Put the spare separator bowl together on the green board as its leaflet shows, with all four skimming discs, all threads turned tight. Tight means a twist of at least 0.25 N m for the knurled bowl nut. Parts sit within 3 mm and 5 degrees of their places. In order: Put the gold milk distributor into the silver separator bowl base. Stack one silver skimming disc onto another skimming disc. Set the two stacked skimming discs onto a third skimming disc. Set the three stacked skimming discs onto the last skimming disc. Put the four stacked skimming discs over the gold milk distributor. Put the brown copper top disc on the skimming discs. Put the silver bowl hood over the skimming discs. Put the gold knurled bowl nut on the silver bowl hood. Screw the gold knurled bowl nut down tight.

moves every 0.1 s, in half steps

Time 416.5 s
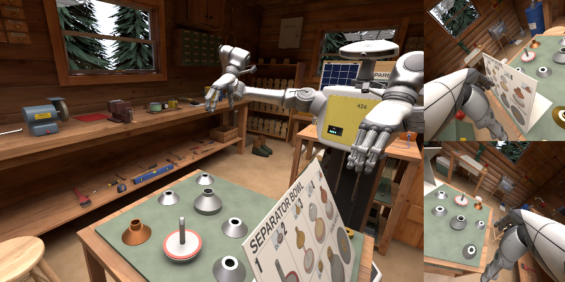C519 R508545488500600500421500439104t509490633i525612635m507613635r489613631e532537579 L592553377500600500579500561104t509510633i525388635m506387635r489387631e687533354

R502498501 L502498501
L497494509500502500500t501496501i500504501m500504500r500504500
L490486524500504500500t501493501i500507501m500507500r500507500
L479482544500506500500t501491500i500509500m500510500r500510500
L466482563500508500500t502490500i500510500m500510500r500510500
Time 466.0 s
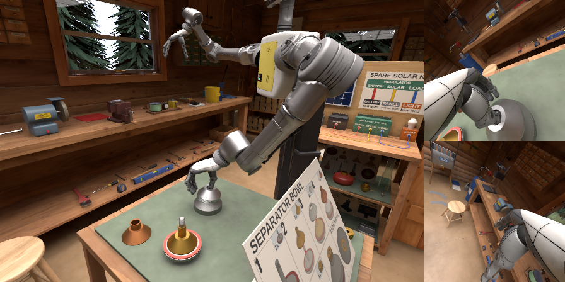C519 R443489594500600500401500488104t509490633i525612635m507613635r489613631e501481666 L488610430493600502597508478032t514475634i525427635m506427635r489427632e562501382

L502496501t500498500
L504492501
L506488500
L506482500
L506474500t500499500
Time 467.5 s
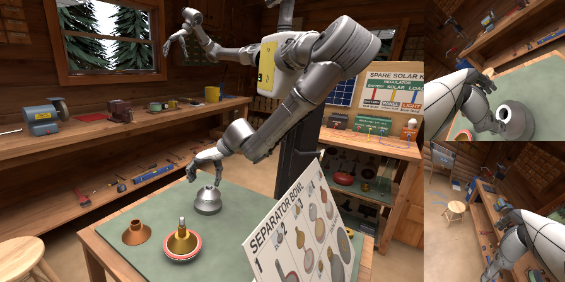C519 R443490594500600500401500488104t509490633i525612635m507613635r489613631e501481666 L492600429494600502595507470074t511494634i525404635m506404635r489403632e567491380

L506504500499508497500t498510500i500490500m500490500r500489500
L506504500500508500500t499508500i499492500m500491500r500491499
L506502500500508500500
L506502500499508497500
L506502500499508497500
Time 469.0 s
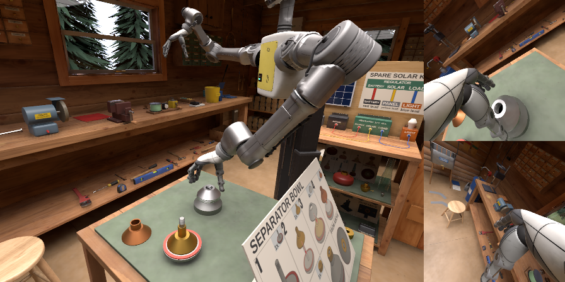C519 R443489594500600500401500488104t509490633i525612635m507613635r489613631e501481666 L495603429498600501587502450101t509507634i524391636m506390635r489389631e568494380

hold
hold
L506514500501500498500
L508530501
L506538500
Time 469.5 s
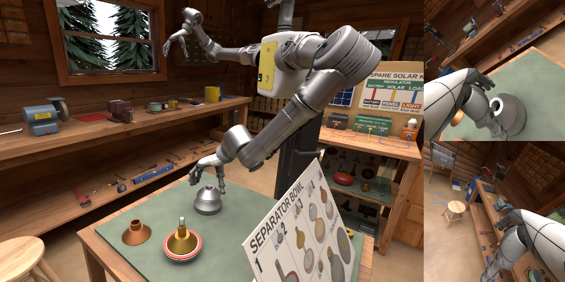C519 R443489594500600500401500488104t509490633i525612635m507613635r489613631e501481666 L496607429499600501586501450101t509507634i524391636m506390635r489389631e569497380

L504536499
L503532499
L502526501
L501516503
L501508503
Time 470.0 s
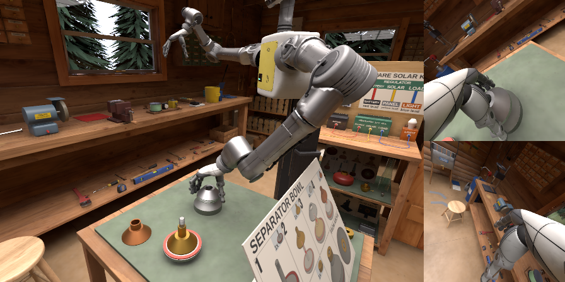C519 R443489594500600500401500488104t509490633i525612635m507613635r489613631e501481666 L496615429499600501586501450101t509507634i524391636m506390635r489389631e570505381

hold
hold
hold
L503500499
Lt500499500i500502500m500502500r500503500
Lt501496500i500505500m500506500r500506500
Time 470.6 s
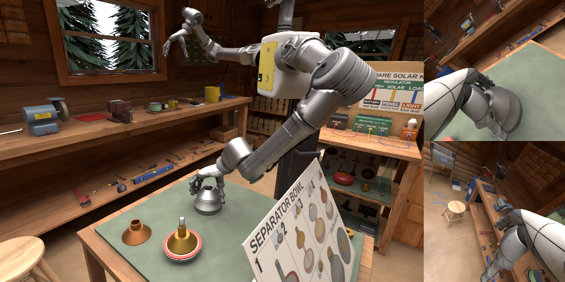C519 R443489594500600500401500488104t509490633i525612635m507613635r489613631e501481666 L496615429499600501586501450098t509506634i524392636m506391635r489391631e570506381

Lt501493500i500508500m500509500r500509500
Lt502491500i501509500m500506500
Lt501497500i501504500m500505500r500506500
Lt501497500i500498500m500500501
Lt500497500i500501500m500501500r500504500
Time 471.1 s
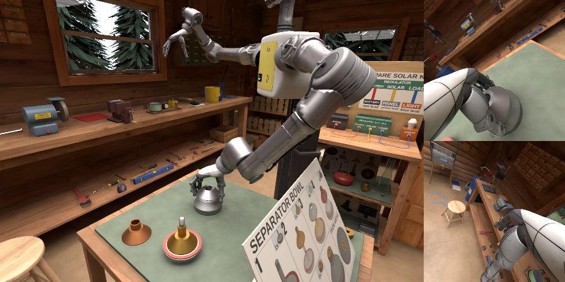C519 R443490594500600500401500488104t509490633i525612635m507613635r489613631e501481666 L496615429499600501586501450085t511499634i525398636m506397636r489401631e570506381

Lt500491500i499505500m500503500
Lt500487501i499509501m500506500
Lt500487501m500506500
Lt500486501i500510501m500508500r500503501
Lt500486500i500509500m500507500
Lt500486500
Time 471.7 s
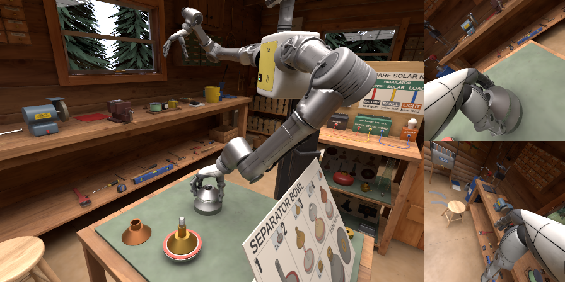C519 R443489594500600500401500488104t509490633i525612635m507613635r489613631e501481666 L496615429499600501586501450081t511497634i525401636m507398635r489403631e570506381

L502496501t500486500r500502500
L502492501t500486500
L503488499t500486500
L502486501t500485500
L502488501t500485500
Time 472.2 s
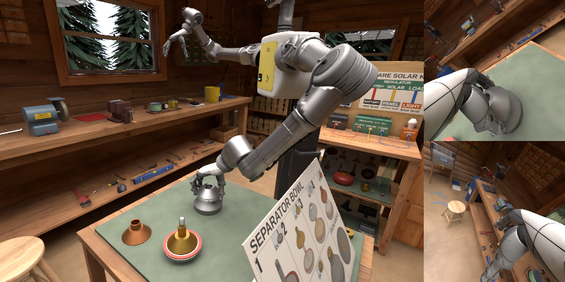C519 R443489594500600500401500488104t509490633i525612635m507613635r489613631e501481666 L496613429499600501586501450081t511497634i525401635m507399636r489404632e570504381

Lt500485500
Lt500485500
Lt500485500
L502496501t500485500
L502488501t500485500
L504478501t500485500
L502466501t500485500
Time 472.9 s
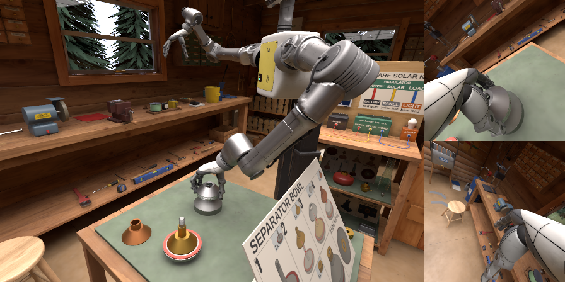C519 R443489594500600500401500488104t509490633i525612635m507613635r489613631e501481666 L496611429499600501586501450081t511497634i525401635m507399636r488404632e570501381

L501460498t500485500
L494462481500506500500t500485500
L486470459500512500500t500485500
L478474434500516500500t500485500
L472476413500518500500t500485500r501502500e527522501
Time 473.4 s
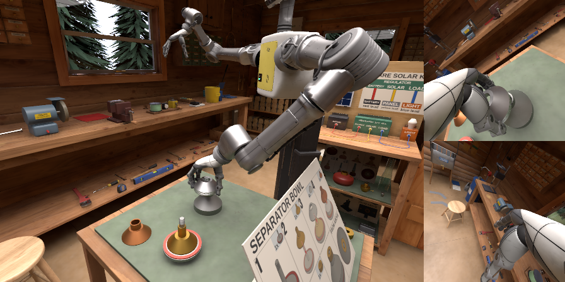C519 R443489594500600500401500488104t509490633i525612635m507613635r489613631e501481666 L493603421499600500582501443081t511497634i525401635m507399636r488404632e574497380

L470474401500518500500t499485500e516522501
L471474399500518500500t499485500e493518502
L469474399500516500500t499485500
L468474401498514499500t499485500
L468480407498510499500t500485500
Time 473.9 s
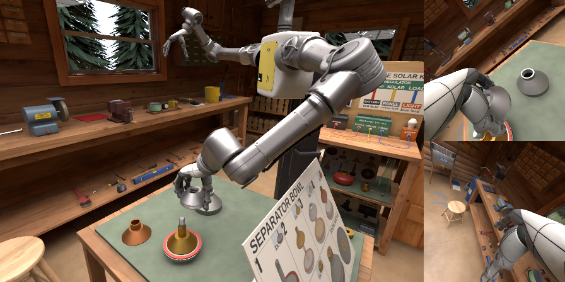C519 R443489594500600500401500488104t509490633i525612635m507613635r489613631e501481666 L486597396499600502573502432081t511497634i525402635m507399636r489404631e573502380

L469486418498508499500t500485500
L475492437498506499500t500485500
L483496456498504499500t500485500
L492496478498502499500t500485500
L497496495t500485500
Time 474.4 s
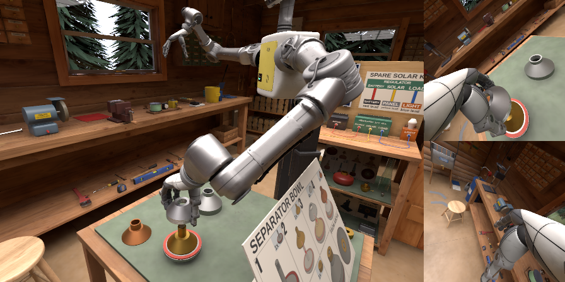C519 R443489594500600500401500488104t509490633i525612635m507613635r489613631e501481666 L479595378500600502568501427081t511497634i525402635m507399636r489404631e565507382

Lt500485500
L503496503498500499500t500485500
Lt500485500
Lt500485500
L501498503t500485500i499508500
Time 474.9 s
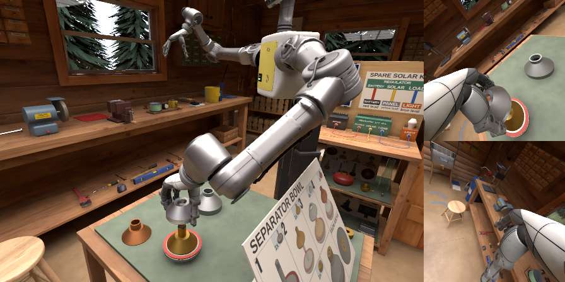C519 R443489594500600500401500488104t509490633i525612635m507613635r489613631e501481666 L479595378500600501568500427081t511497634i525402635m507399636r489404631e565507382

L501506503499500504500t500485500
L501516503496500505500t500485501
L501526503496500505500t500485501
L501534503t500484501
L501538503t500484500i499507501
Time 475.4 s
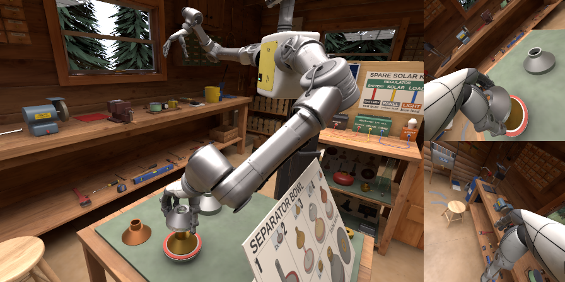C519 R443489594500600500401500488104t509490633i525612635m507613635r489613631e501481666 L478603378498600499568501427081t511498634i525402635m507399636r489404631e565511383

L501538503500500500500t500484500
L501540503t500484500
L501536503t500485500
L503526503t500485500
L503514503t500485500
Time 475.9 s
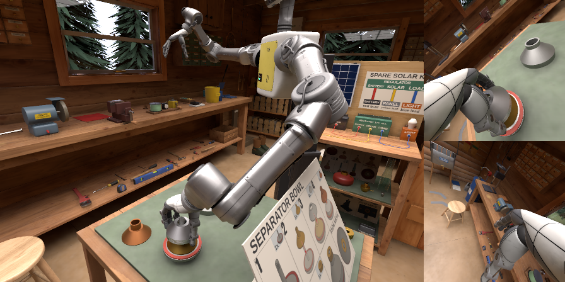C519 R443489594500600500401500488104t509490633i525612635m507613635r489613631e501481666 L478612378498600500568501427081t511497634i525402636m507399636r489404631e562519386

L502508501t500485500
L502506501t500485500
L501508503t500485500i499508500
L503508503t500485500
L502508501t500484500
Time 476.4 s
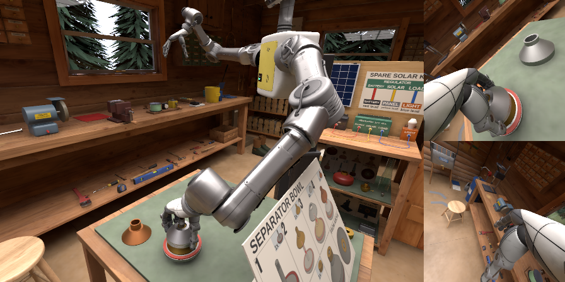C519 R443489594500600500401500488104t509490633i525612635m507613635r489613631e501481666 L478615378498600499568501427081t511497634i525402635m507399636r489404631e561522387

L502508501t500484500
L501508503t500485500
L503510503t500485500
L504510501t500484500
L502508501t500488501i499506501m500504500r500501500
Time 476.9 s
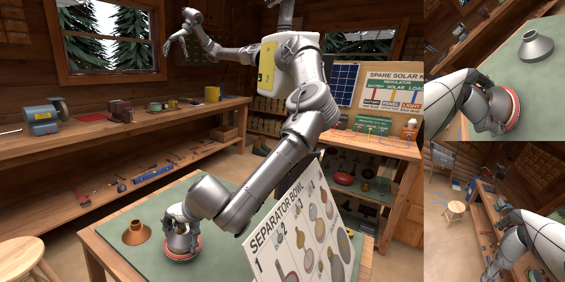C519 R443489594500600500401500488104t509490633i525612635m507613635r489613631e501481666 L478619378498600499568501427081t511497634i525402635m507399635r489404631e560524388

L501502503t500496500i500502500m500501500
Lt500501500i500499500m500499500r500499500
hold
Li500499500m500499500r500498500
Lt500501500i500499500m500498500
Lt500502500i500497500m500496500r500497500
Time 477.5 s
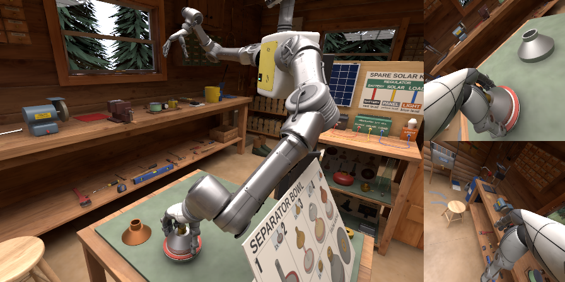C519 R443489594500600500401500488104t509490633i525612635m507613635r489613631e501481666 L478619378497600499568501427085t510500634i525400635m507398635r489402632e560525389

Lt499506500i500492500m500491500r500492500
Lt499507500i500492500m500488500r500489500
Lm499489500r500491500
Li499498500m500499500
Lm500504500
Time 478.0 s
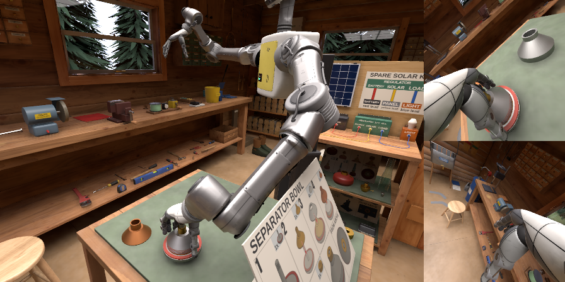C519 R443489594500600500401500488104t509490633i525612635m507613635r489613631e501481666 L478619378498600499568501427103t509508634i525390635m506387635r489390632e560525389

hold
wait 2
L502498501
L502496501
L501486503
L501470503
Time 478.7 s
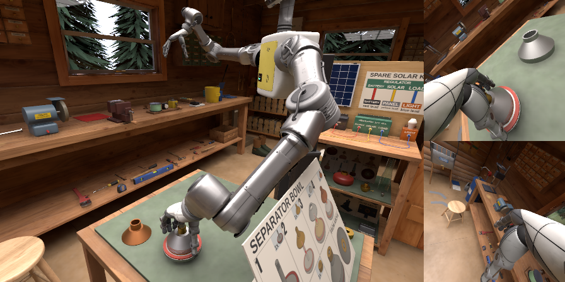C519 R443489594500600500401500488104t509490633i525612635m507613635r489613631e501481666 L478618378498600499568501427101t509508634i525390635m507390635r489390632e560524388

L504444501
L504422501
L502410501
L499414502t500498500i500502500m500502500r500501500
L484442503502498501500t501495500i500505500m500506500r500504500
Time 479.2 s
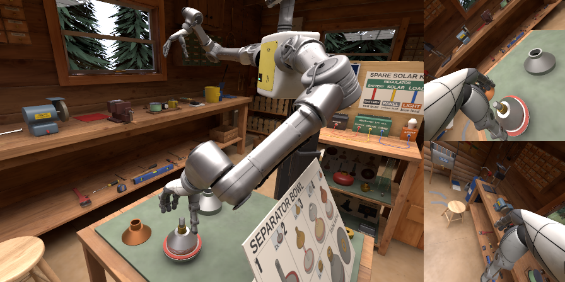C519 R443489594500600500401500488104t509490633i525612635m507613635r489613631e501481666 L478600378497600499568501427100t509507634i524391636m507390635r489390632e565510383

L466472506502496501500t501492500i500508500m500509500r500507500
L453494509503492499500t502490500i500509500m500510500r500510500
L444502509501484498500t502490500i500510500m500510500r500510500
L446504511500478500500t502490500i500510500m500510500r500510500
L449504512500474500500t502490500i500510500m500510500r500510500
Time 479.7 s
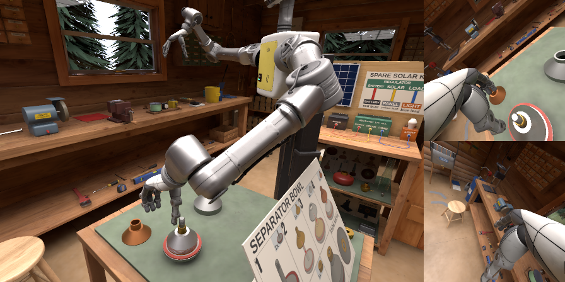C519 R443490594500600500401500488104t509490633i525612635m507613635r489613631e501481666 L464598379498600500577501437067t512491634i524408636m506407635r489406632e557511385

L455504514500472500500t502489500i500510500m500511500r500511500
L459504516497470501500t502490500i500511500m500511500r500511500
L461506516497468501500t500497500i500501500m500501500r500506500
L463508517500468500500t500502500i501500500m500501500r500501500
L465510518500468500500t500500501i500503500m500502500r500502500
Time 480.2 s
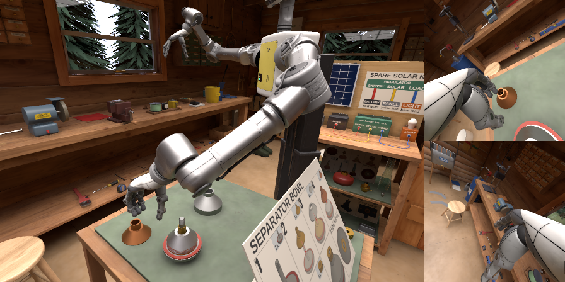C519 R443489594500600500401500488104t509490633i525612635m507613635r489613631e501481666 L453600383500600500592500461051t513483634i525416636m506416635r489417632e551512387

L464510519499468502500t499500500i500501500m500501500
L466512520499470502500t500493499i500504499m500501499
L468516521500472500500t500498500i500502500m500501500
L467518523500474500500t500498500m500501500
L468520521500478500500t500494499i500504499m500502500
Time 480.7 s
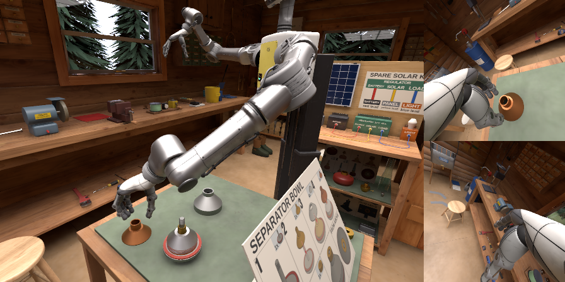C519 R443489594500600500401500488104t509490633i525612635m507613635r489613631e501481666 L443605388500600500599500487043t514479634i525420636m506419635r489419632e543511389

L473520516500484500500t500499500i500500499m500499500
L480518514500490500500i500499500m500501500
L491508508
hold
hold
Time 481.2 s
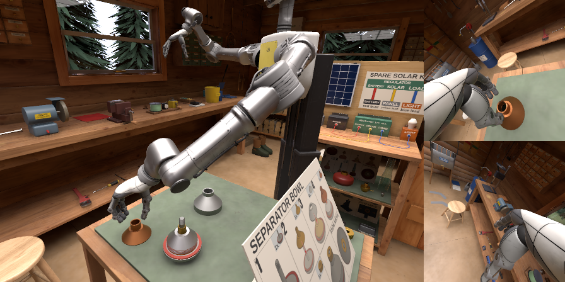C519 R443490594500600500401500488104t509490633i525612635m507613635r489613631e501481666 L439608390500600501600500493042t514478634i525420635m506420635r489419632e538513392

hold
hold
hold
L501508504
L501520504497500501500
L501526504
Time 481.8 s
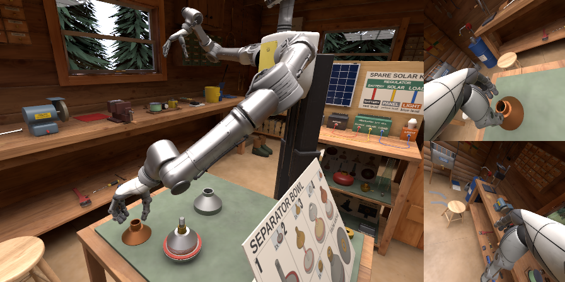C519 R443489594500600500401500488104t509490633i525612635m507613635r489613631e501481666 L439610391500600500600500493042t514478634i525420635m506420635r489419632e537514393

L501528503
L504522501
L504516501t500498500i500501500m500501500r500503500
L502510501t501495500i500505500m500504500r500506500
L502506501
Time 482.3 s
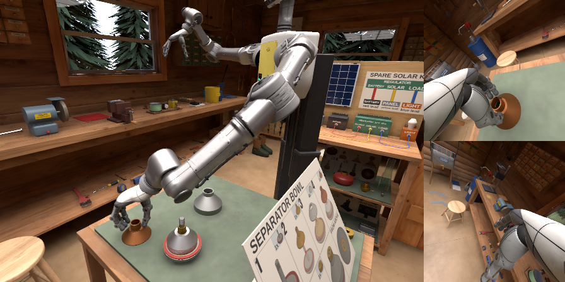C519 R443489594500600500401500488104t509490633i525612635m507613635r489613631e501481666 L439616391500600500600500493040t514477634i525421635m506421635r489421632e537520395

Lt501496500i500505500m500504500r500506500
Lt501496500i500505500m500504500r500506500
Li500505500m500504500r500506500
Lt501496500i500505500m500504500r500506500
Lt500501500i501500500m500504500r500506500
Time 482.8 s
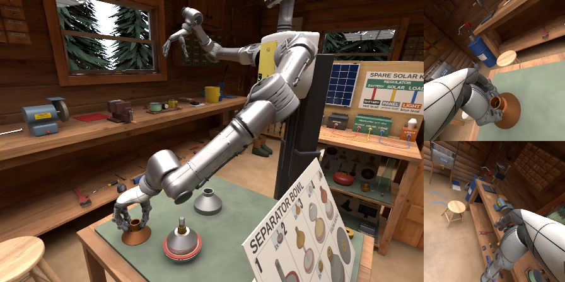C519 R443489594500600500401500488104t509490633i525612635m507613635r489613631e501481666 L439617390500600499600500493028t515472634i525428636m506427635r489431632e537520395

Li500499500m500504501r500506500
Lm500504501r500506500
Lt501493499i499504499m500500499r500499499
Lt501486497i499508498m500501498
Lt501488498
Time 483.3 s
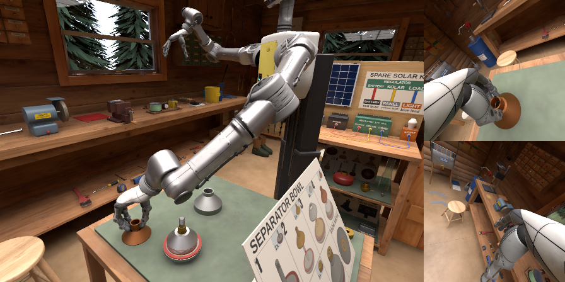C519 R443489594500600500401500488104t509490633i525612635m507613635r489613631e501481666 L439617391500600499600500493026t515472634i525429635m506430635r489437631e537520395

Lt501489497i499508498m500503498
L503496503t501487497i499509498m500504499
Lt501486497
Lt501486497i499510498m500505499
Lt501486496i499510497
Lt501486496
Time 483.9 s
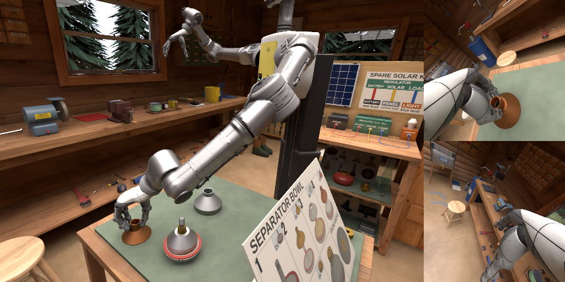C519 R443489594500600500401500488104t509490633i525612635m507613635r489613631e501481666 L439617391500600499600500493024t515470634i525430636m506430635r489435631e537520395

L502496501t501486496
L504490501t501485496
L504482501t501485496
L502472501t501485496
L509464499t501485496
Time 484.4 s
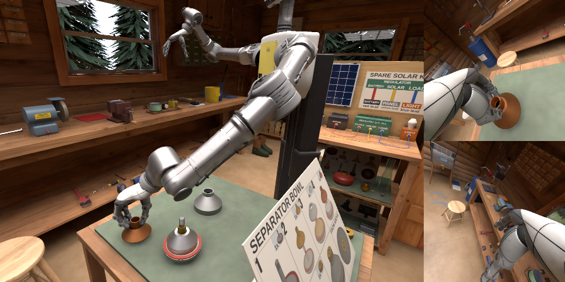C519 R443489594500600500401500488104t509490633i525612635m507613635r489613631e501481666 L439614391499600499600501493024t515470634i525430635m506430635r489435631e537517394

L521456494500498500500t501485496
L537446489500496500500t501484495i498510497
L554434484501494498500t501482495i498511497m500505498
L561426481503492499500t501480494i498513496m500506498
L566422478502490501500t501479494
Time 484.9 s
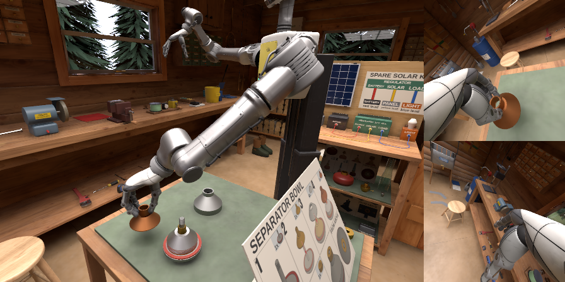C519 R443489594500600500401500488104t509490633i525612635m507613635r489613631e501481666 L450599387499600499600501498023t515470634i525430635m507430635r489435631e545499386

L571426477500490500500t501480494
L576434475501490498500t501480494
L579450474501492496500t501480494
L579468472501494498500t501480494
L572486476503494499500t501480494
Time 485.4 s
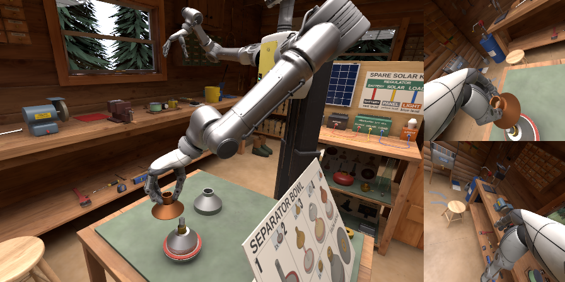C519 R443489594500600500401500488104t509490633i525612635m507613635r489613631e501481666 L467585381499600499600501505023t515469634i525430635m507430635r489435631e562480381

L557498481t501480494
L535502489500498500500t501480494
Lt501480494
L504498501t501480494
Lt500480494
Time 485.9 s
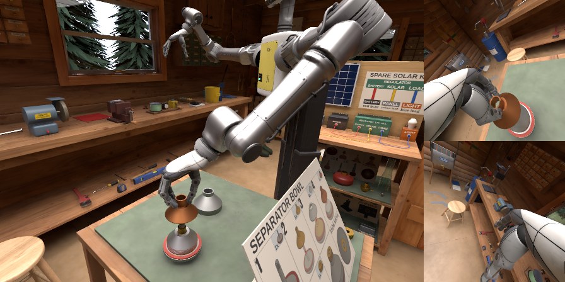C519 R443489594500600500401500488104t509490633i525612635m507613635r489613631e501481666 L477585377499600499600501508023t515469634i525430635m507430635r489435631e569479380

Lt500480494
L502502501t500480494
L504512499502500501500t500480494
L504524499t500480494
L504536499501500503500t500480494
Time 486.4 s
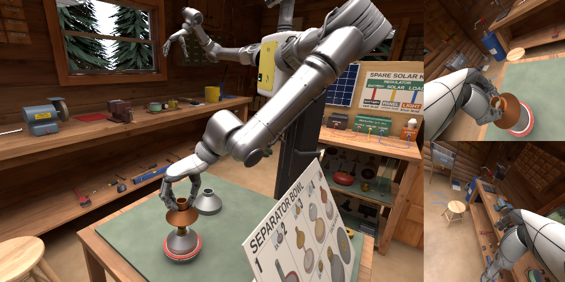C519 R443489594500600500401500488104t509490633i525612635m507613635r489613631e501481666 L478588377500600500600500508023t515469634i525430635m507430635r489435631e569483380

L502540501t500480494i499514496
L504542501t500480494
L504540501t500480494
L503542503t500480494
L501534503t500480494
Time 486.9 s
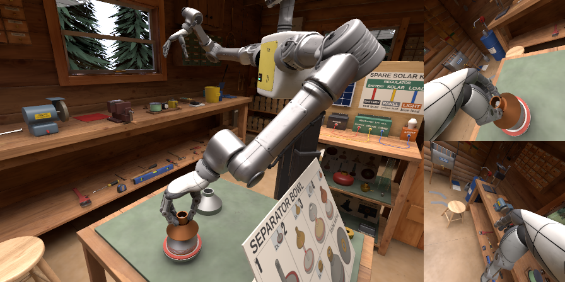C519 R443489594500600500401500488104t509490633i525612635m507613635r489613631e501481666 L478600377499600501600501508023t515469634i526430636m507430635r489435631e570494380

L502520501t500480494
L502510501t500480494
L503508503t500480494
L503508503t500480494
L504510501t500480494
